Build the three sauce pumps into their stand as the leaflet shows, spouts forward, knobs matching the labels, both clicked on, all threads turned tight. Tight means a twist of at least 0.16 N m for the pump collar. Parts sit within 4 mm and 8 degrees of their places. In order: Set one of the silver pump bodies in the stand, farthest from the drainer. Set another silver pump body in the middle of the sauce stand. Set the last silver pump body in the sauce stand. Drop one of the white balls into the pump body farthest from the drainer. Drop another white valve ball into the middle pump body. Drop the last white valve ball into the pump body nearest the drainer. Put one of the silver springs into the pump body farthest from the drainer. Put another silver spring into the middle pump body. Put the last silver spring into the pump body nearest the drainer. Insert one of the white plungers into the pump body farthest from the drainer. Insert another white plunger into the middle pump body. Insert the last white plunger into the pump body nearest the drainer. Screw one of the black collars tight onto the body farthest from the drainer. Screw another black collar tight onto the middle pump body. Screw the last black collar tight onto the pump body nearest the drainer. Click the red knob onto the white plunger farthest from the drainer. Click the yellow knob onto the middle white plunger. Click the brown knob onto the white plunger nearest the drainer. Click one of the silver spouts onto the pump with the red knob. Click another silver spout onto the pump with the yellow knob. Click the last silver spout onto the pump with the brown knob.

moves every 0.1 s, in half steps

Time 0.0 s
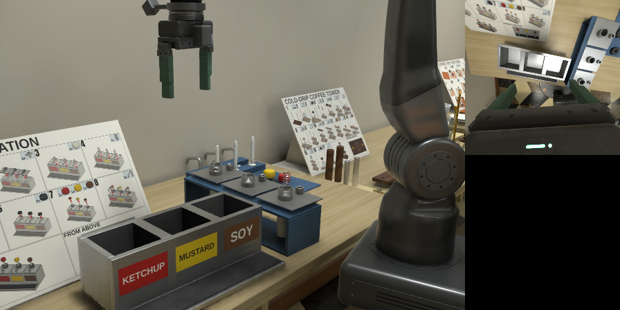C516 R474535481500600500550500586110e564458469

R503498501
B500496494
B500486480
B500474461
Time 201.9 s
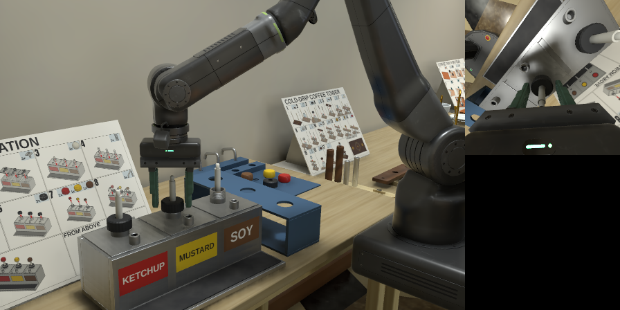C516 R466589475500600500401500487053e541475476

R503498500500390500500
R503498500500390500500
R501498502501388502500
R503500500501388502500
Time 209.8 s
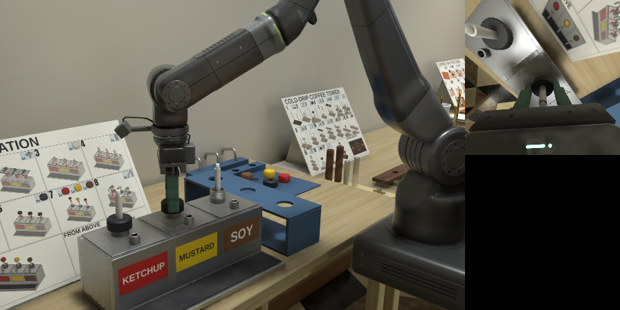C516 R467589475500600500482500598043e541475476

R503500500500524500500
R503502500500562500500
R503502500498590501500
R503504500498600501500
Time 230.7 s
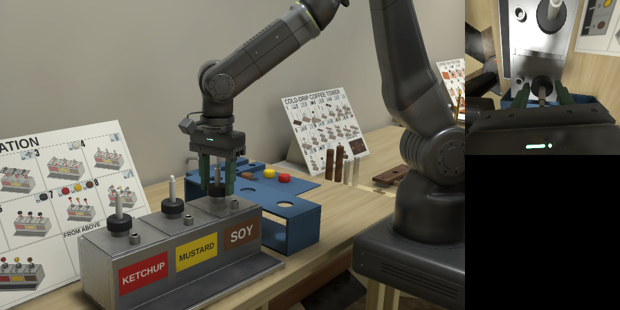C516 R488589495500600500418500557052e554466486

R503498500500388500500
R503498500500390500500
R503498500501390502500
R503500500501388502500
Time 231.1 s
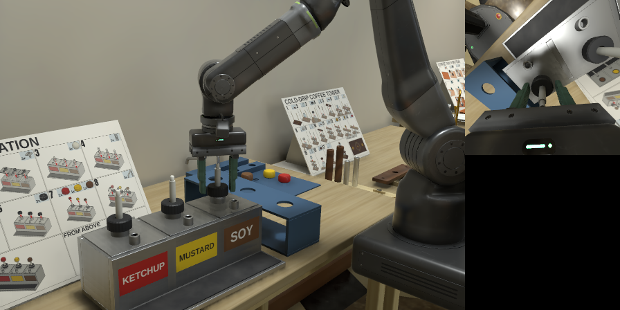C516 R488589495500600500405500468052e555466486

R503500500500388500500
R501500502500390500500
R501498502500390500500
R501498502500390500500
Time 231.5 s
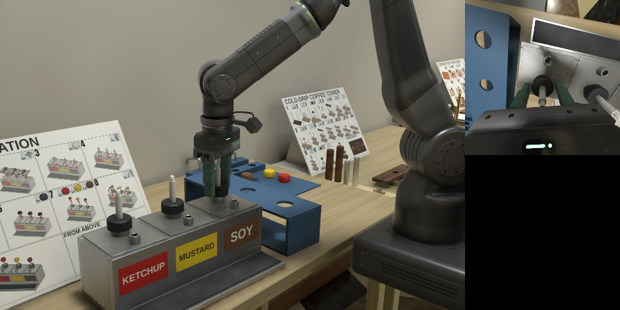C516 R488589495500600500459500409052e555466486

R503498500500418500500
R503498500500462500500
hold
R501498502498500501485
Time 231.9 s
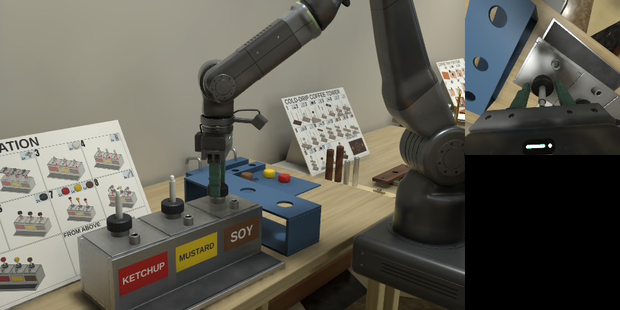C516 R488589495500600500485500401052e555466486

hold
hold
hold
hold
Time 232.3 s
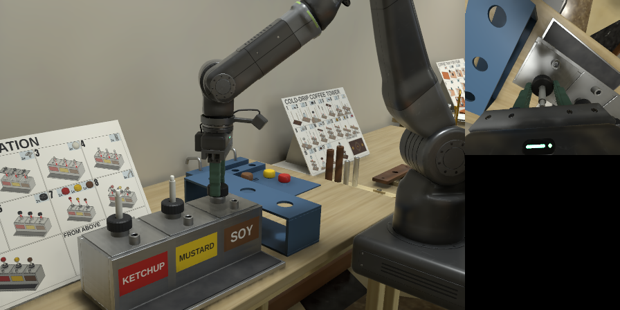C516 R488589495500600500485500401043e555466486

hold
hold
R503500500500528500500
R503502500500572500500
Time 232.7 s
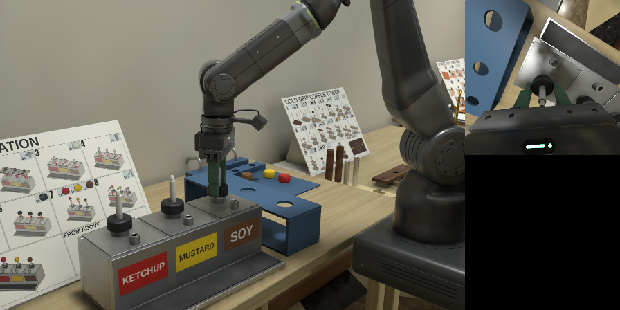C516 R488589495500600500477500403043e555466486

R503502500500602500500
R503504500500610500500
R503504500500612500500
R503504500499612498500
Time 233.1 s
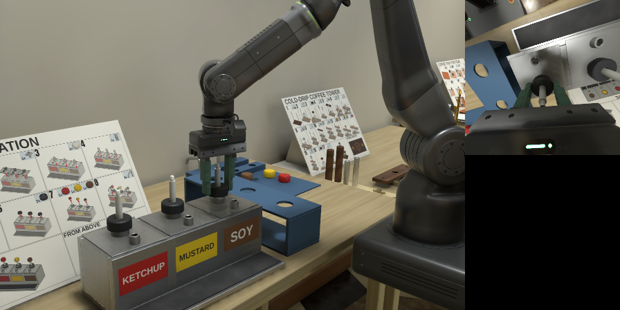C516 R488589495500600500410500456043e555466486

R503504500500612500500
R503504500500612500500
R500504500500612500500
R500504500500612500500
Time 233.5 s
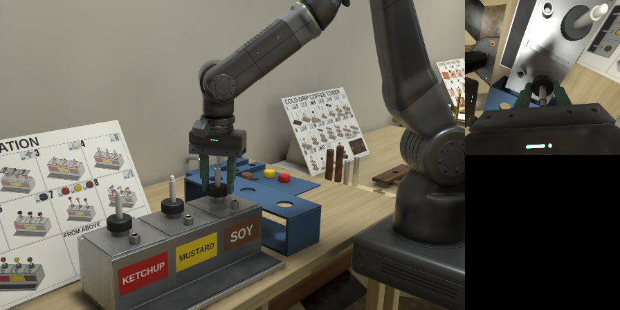C516 R488589495500600500403500526043e555466486

R500504500498610501500
R500504500498610501500
R500504500500612500500
R500504500500612500500
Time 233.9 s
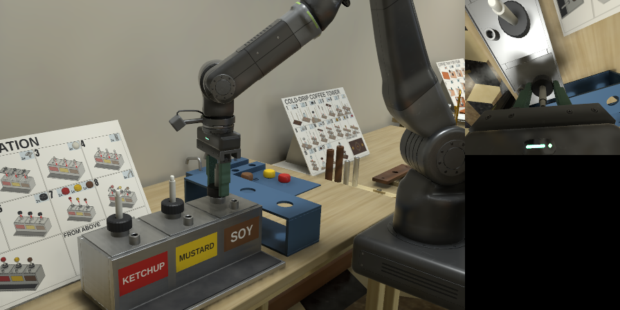C516 R488589495500600500462500593043e554466486

R500504500500612500500
R500504500500612500500
R501504502500612500500
R500504503500612500500
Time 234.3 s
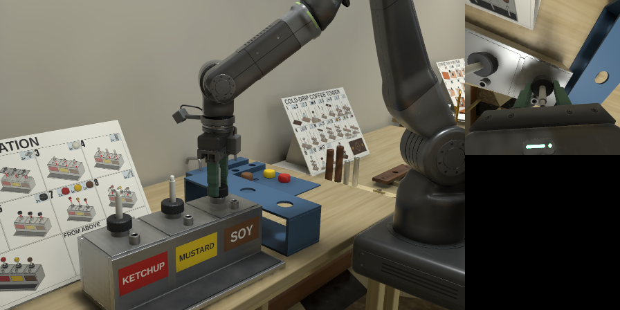C516 R488589495500600500543500591043e554466486

R500504503500612500500
R500504503500612500500
R500504503500612500500
R500504503500610500500
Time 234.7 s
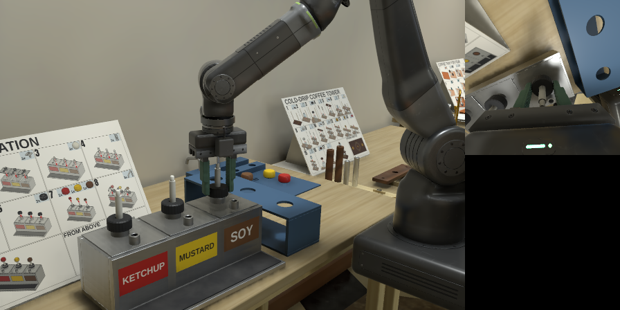C516 R488589495500600500592500540043e554467486

R500504503500610500500
R501504502500612500500
R501504502500612500500
R502504503500612500500
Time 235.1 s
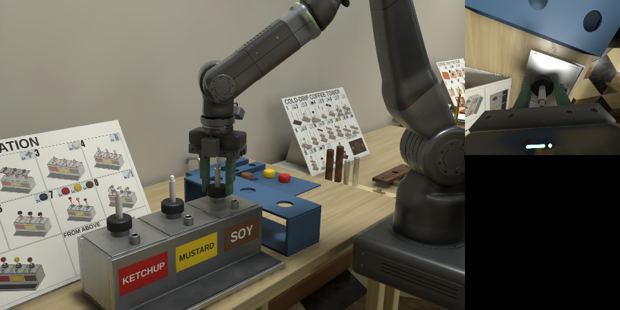C516 R488589495500600500592500460043e554466486

R502504503500612500500
R502504503500612500500
R502504503500584500500
R502502503500538500500
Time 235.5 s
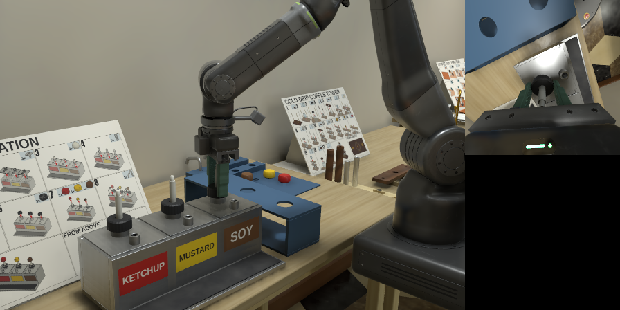C516 R488589495500600500540500408043e554466486

hold
hold
R501498502
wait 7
R503498500500500500510
R503498500500500500509
hold
hold
hold
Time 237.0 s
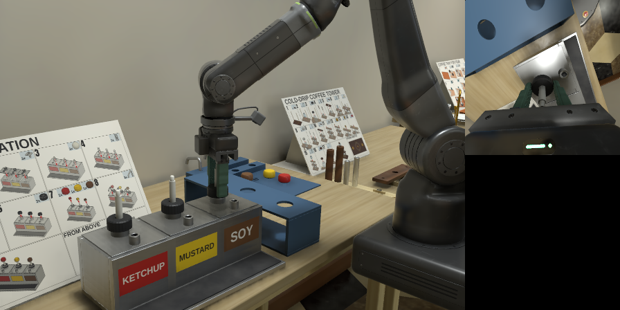C516 R488589495500600500537500407043e554466486

hold
hold
R501502502500468500500
R501502502500424500500
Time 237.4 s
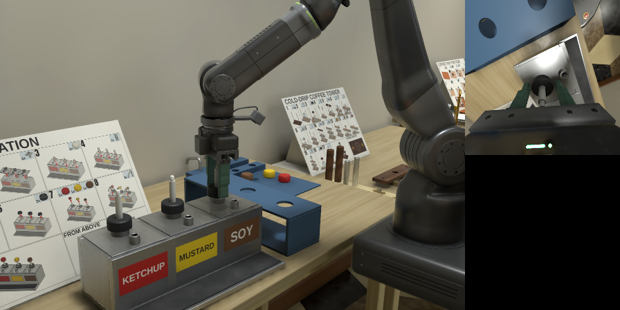C516 R488589495500600500539500408052e554466486

R501500502500398500500
R503498500500390500500
R503498500500388500500
R503498500500388500500
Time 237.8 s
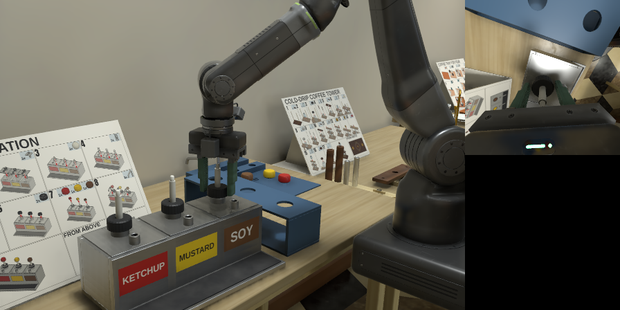C516 R488590495500600500595500469052e554467486

R501498502500390500500
R501498502500390500500
R503498500500390500500
R503498500500390500500
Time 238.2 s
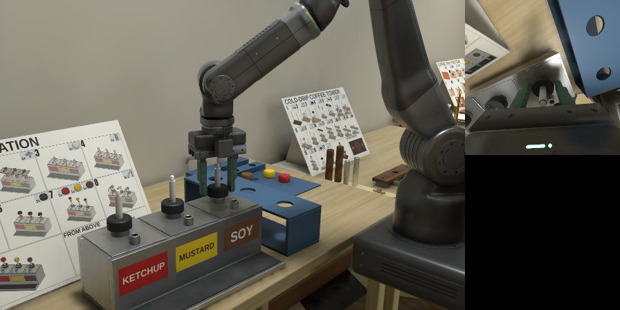C516 R488589495500600500588500548052e554467486

R503498500500388500500
R501498502500388500500
R501500502500390500500
R503500500500390500500
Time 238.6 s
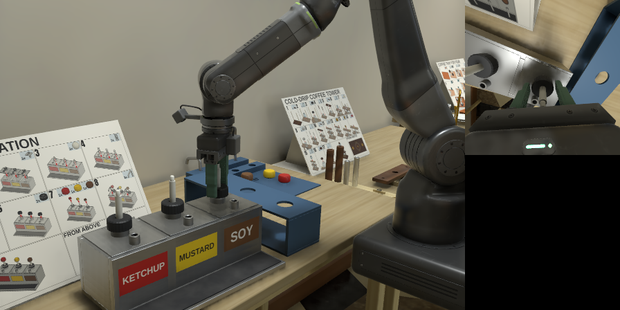C516 R488589495500600500524500597052e554467486

R503498500500390500500
R503498500500388500500
R501498502500388500500
R501500502500390500500
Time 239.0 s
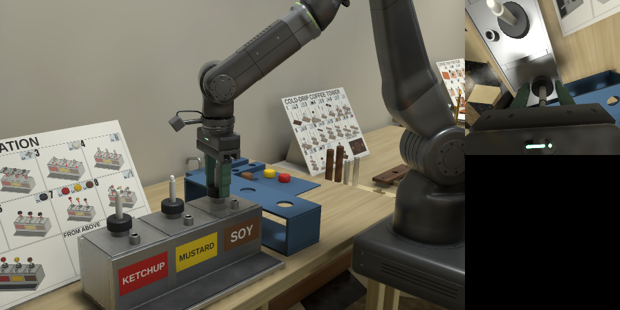C516 R488589495500600500454500589052e554466486

R503500500500390500500
R503498500500390500500
R503498500500390500500
R501498502500388500500
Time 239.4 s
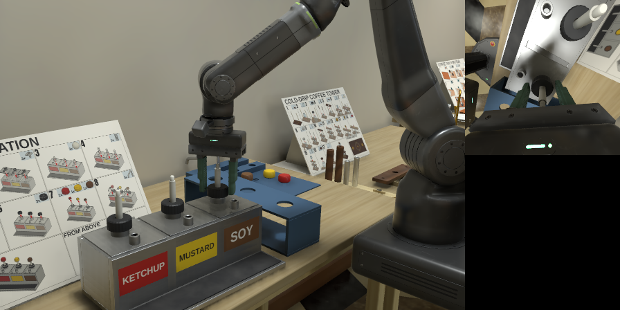C516 R488589495500600500401500517052e554466486

R501500502500388500500
R501498502500390500500
R503498500500390500500
R503498500500390500500
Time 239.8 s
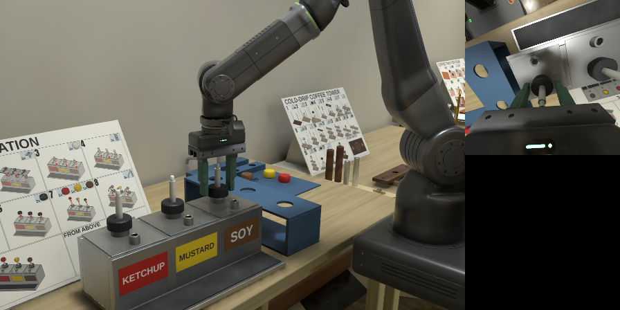C516 R488589495500600500415500448052e554467486

R503500500500390500500
R503498500498390501500
R503498500498422501500
R501498502500466500500
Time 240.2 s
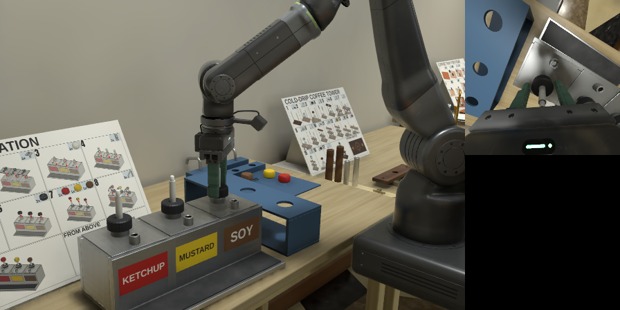C516 R488589495500600500481500402052e555466486

hold
R501500502500500500485
hold
R503498500
hold
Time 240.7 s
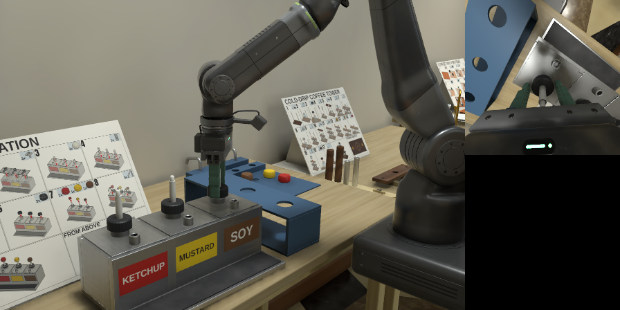C516 R488589495500600500485500401052e554467486

hold
hold
hold
R503500500500532500500
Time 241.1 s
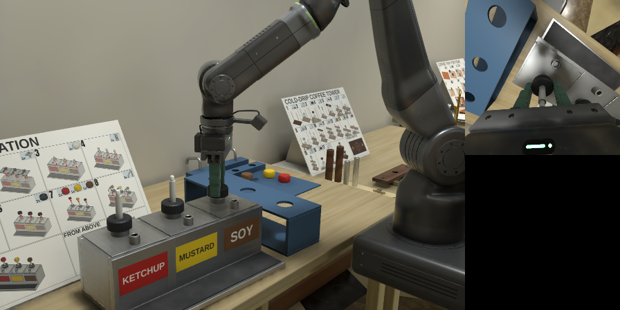C516 R488589495500600500482500402042e554467486

R503500500500576500500
R503502500500604500500
R503502500500610500500
R503504500500610500500
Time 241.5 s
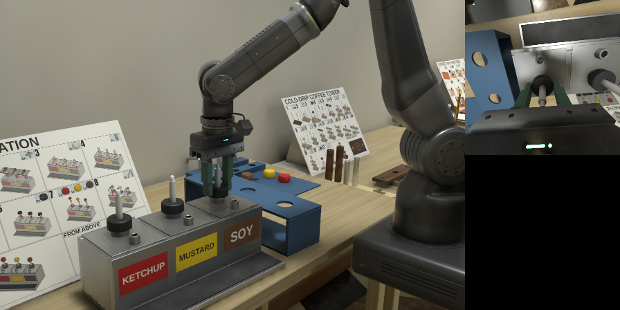C516 R488589495500600500420500440042e554467486

R503504500500612500500
R503504500500612500500
R503504500500610500500
R500504500500610500500
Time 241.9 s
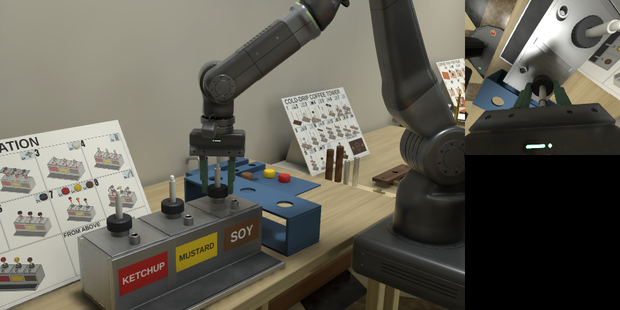C516 R488589495500600500402500518042e554467486

R500504500500612500500
R500504500500612500500
R500504500500610500500
R500504500500610500500
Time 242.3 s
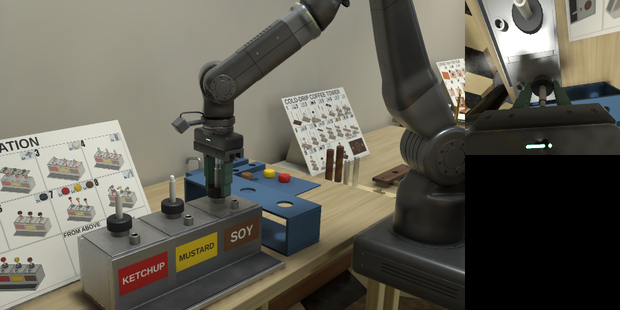C516 R488590495500600500446500584042e554467486

R500502500500612500500
R500502500500612500500
R500502500500610500500
R500502503500610500500
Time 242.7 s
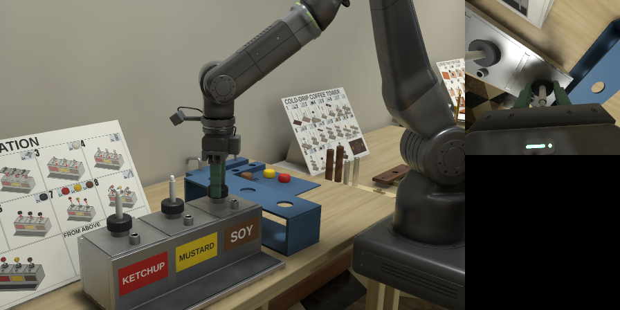C516 R488590495500600500525500597042e554467486

R500502503500612500500
R500502503500612500500
R500502503500610500500
R500502503500610500500
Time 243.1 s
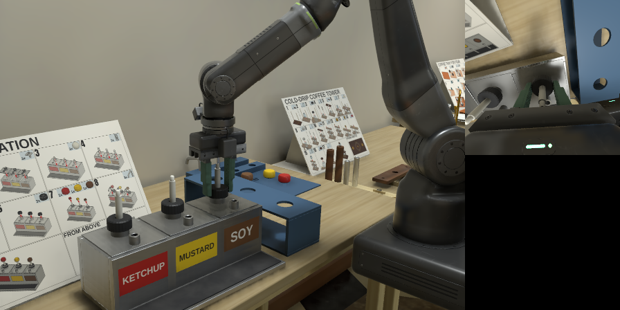C516 R488590495500600500588500547042e554467486

R500502503500610500500
R500502503500612500500
R501502502500612500500
R502502503500610500500
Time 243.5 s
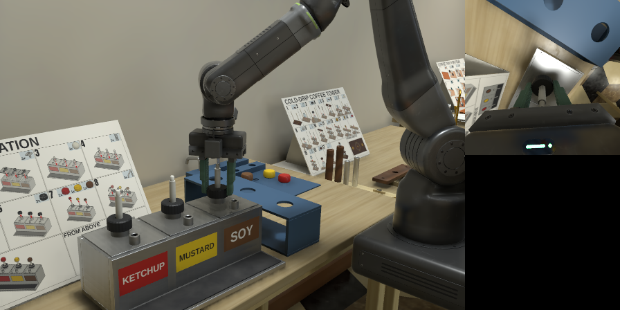C516 R488590495500600500597500477042e554467486

R502502503500610500500
R502502503500612500500
R502502503500610500500
R502502503500578500500
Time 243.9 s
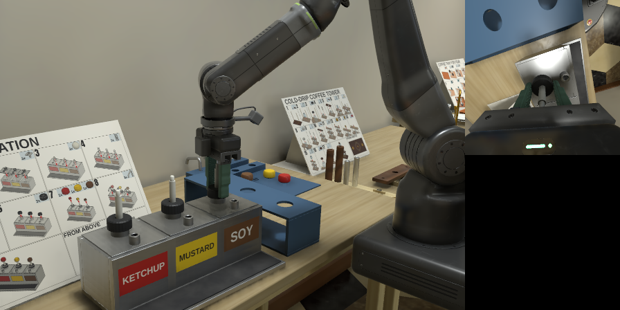C516 R488590495500600500543500410042e554467486

R502502503500534500500
hold
hold
R501498502500500500500
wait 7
R503498500500500500510
hold
hold
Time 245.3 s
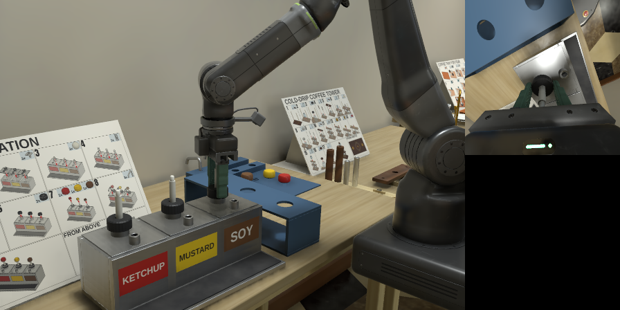C516 R488590495500600500536500407042e554467486

hold
hold
hold
R501500502500498500500
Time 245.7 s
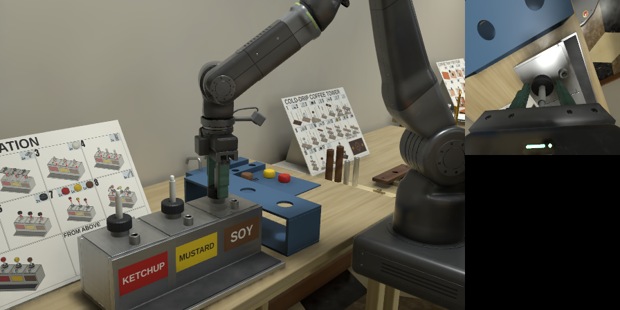C516 R488590495500600500536500407052e554467486

R501500502500464500500
R501502502500420500500
R503500500500396500500
R503498500500392500500
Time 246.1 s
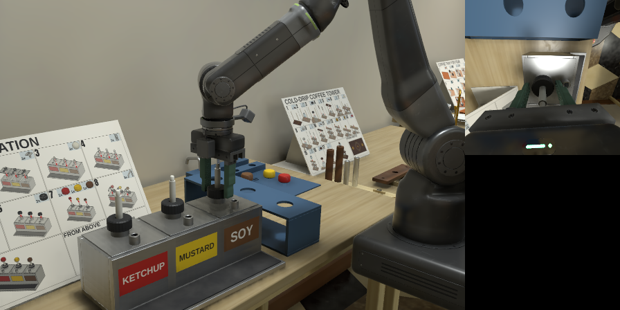C516 R488590495500600500582500442052e554467486

R503498500500392500500
R501498502500392500500
R501498502500392500500
R503498500500392500500
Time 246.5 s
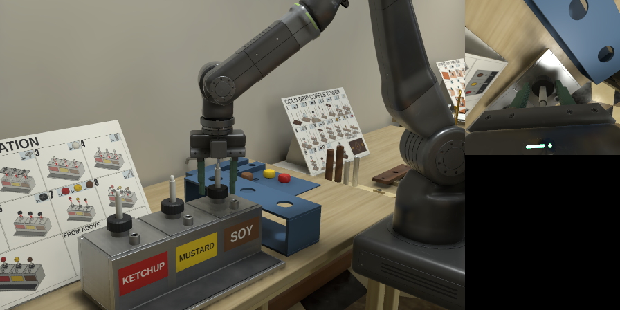C516 R488590495500600500600500509052e554467486

R503498500500392500500
R503498500500392500500
R501498502500392500500
R501498502500392500500
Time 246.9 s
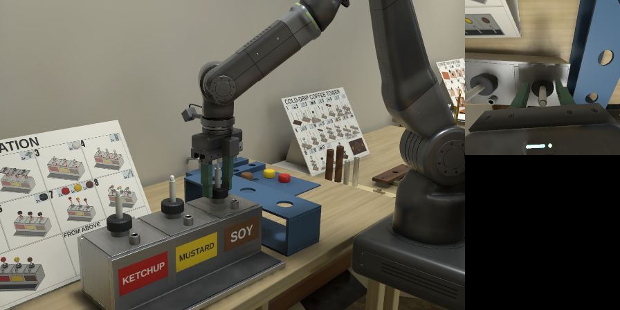C516 R488590495500600500555500584052e554467486

R503498500500392500500
R503500500500394500500
R503500500500428500500
R501498502500470500500
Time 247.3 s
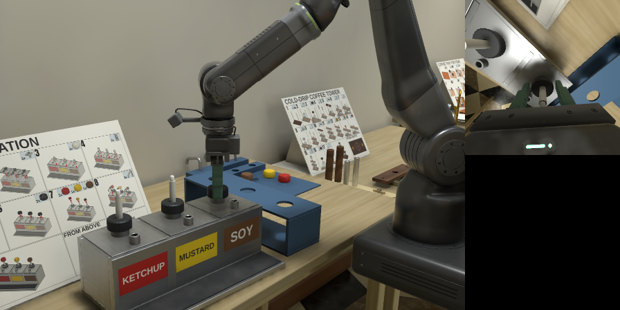C516 R488590495500600500498500600052e554467486

hold
R503498500500500500485
hold
hold
hold
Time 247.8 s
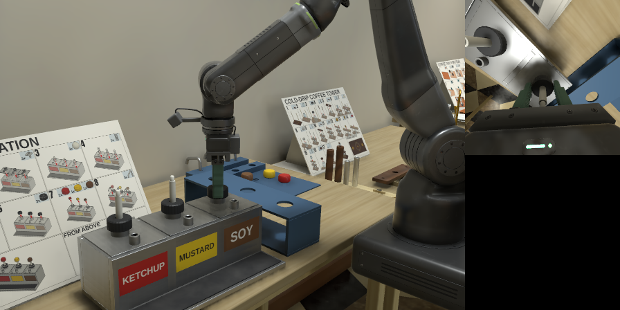C516 R488590495500600500495500600044e554467486

hold
hold
R501500502500502500500
R501500502500534500500
R501502502500574500500
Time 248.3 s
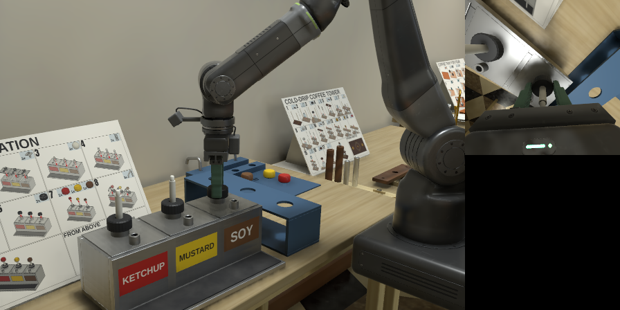C516 R488590495500600500513500599043e554467486

R501502502500594500500
R501504502500600500500
R501504502500600500500
R501506502500600500500
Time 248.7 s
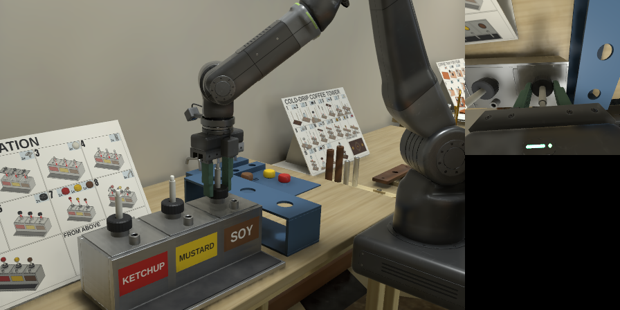C516 R488590495500600500569500572043e554467486

R501506502500596500500
R501506502500592500500
R501506502500588500500
R501506502500584500500
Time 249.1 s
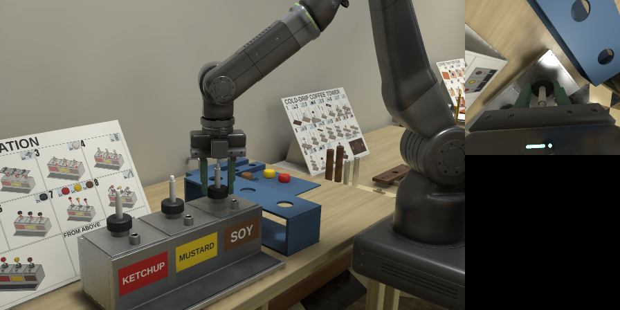C516 R488590495500600500599500512043e554467486

R503504500500580500500
R500504500500576500500
R501502502500554500500
hold
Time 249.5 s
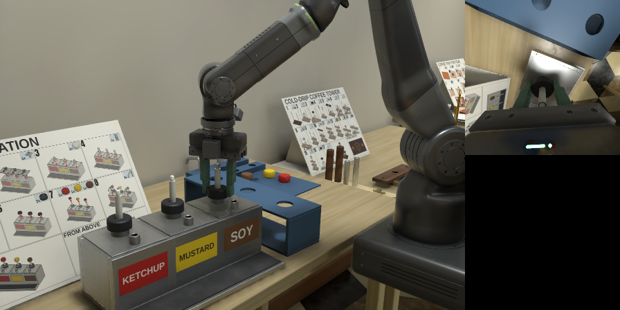C516 R488590495500600500593500464044e554467486

hold
R500502500501504502511
hold
hold
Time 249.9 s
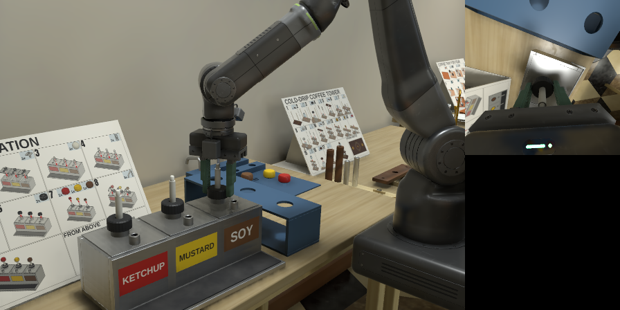C516 R488590495500600500592500462045e554467486

hold
R501498502
R501482502
R502464503
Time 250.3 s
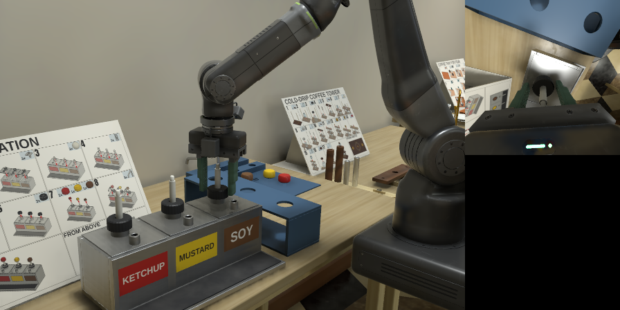C516 R488588495500600501592500461054e554466486

R509446516498498501500
R515436533
R527456562500496500500
R538492586502494499500
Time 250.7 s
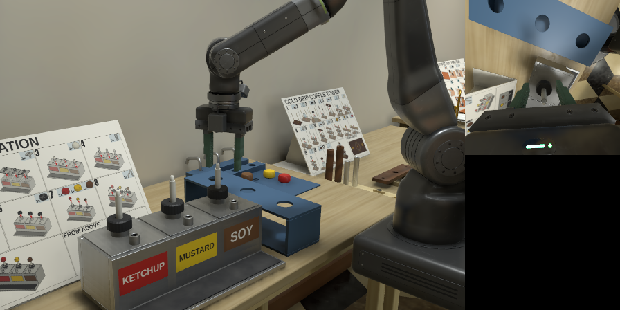C516 R492578505500600500593500463054e563463489

R544514600499492498500
R543520603500492500500
R545524602500492500500
R545526602502492499500
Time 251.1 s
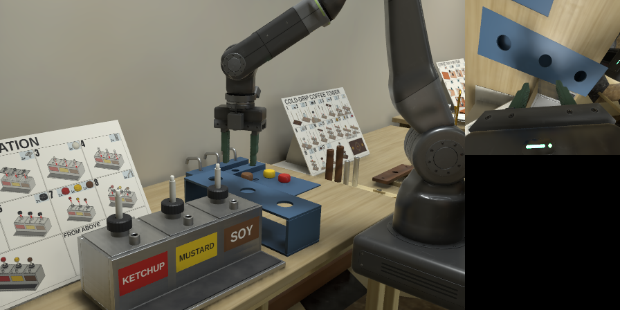C516 R501583526500600499595500469054e564462497

R545528602502492499500
R544528600503492500500
R542530598501492502500
R542530598500494500500
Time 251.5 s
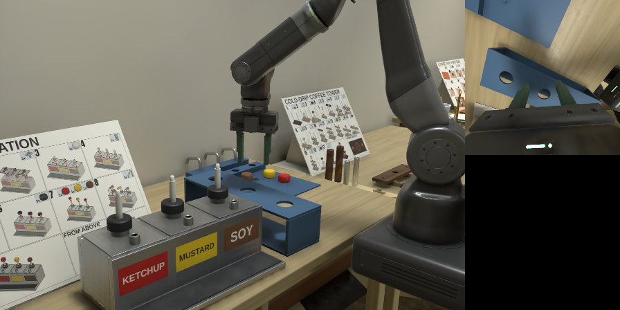C516 R510589548499600499597500474054e562464507

R544530600502494499500
R542532601502492499500
R541532600503492500500
R542532598503492500500
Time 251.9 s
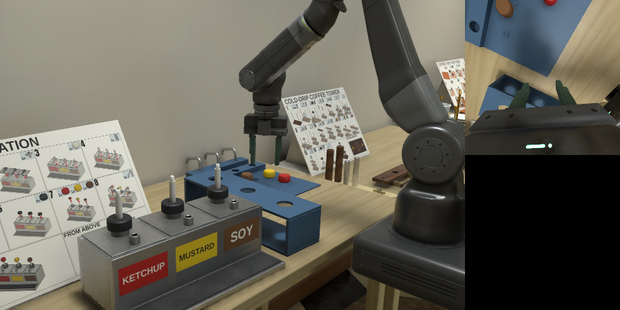C516 R519596569500600500598500480054e559468520

R541530597502492499500
R543532596500494500500
R542532598500494500500
R542532598503492500500
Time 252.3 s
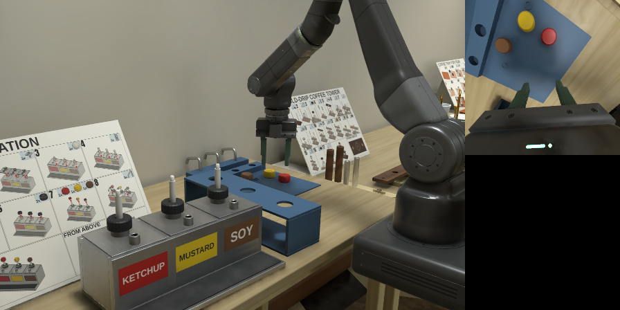C516 R527603588500600499599500484054e558475535

R543532596503494500500
R540532592502496499500
R531526574
R522518551
